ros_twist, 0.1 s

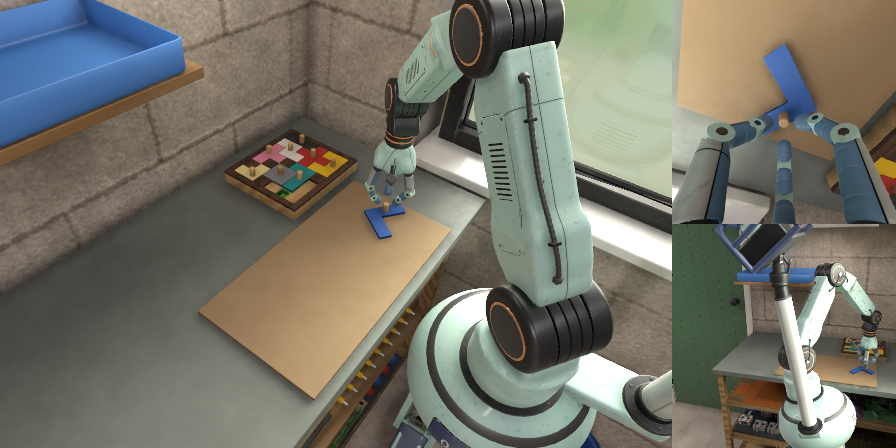R -347 -361 62, 0 0 -100, -17 -98 0, 29, tips 0 -23 147, 20 11 147, -19 11 146. Base. Camera 430 -88 737, -64 -33 -69, -51 86 7

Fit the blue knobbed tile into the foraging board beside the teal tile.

twist: {linear: {x: -0.001, y: 0.002, z: -0.060}, angular: {x: 0.00, y: 0.00, z: 0.00}}
gripper: {position: 0.029}
thumb: {thumb_x: 0.000, thumb_y: 0.000, thumb_z: 0.000}
index: {index_x: 0.000, index_y: 0.000, index_z: 0.000}
middle: {middle_x: 0.000, middle_y: 0.000, middle_z: 0.000}
cmd_vel: {linear: {x: 0.000, y: 0.000}, angular: {z: 0.00}}
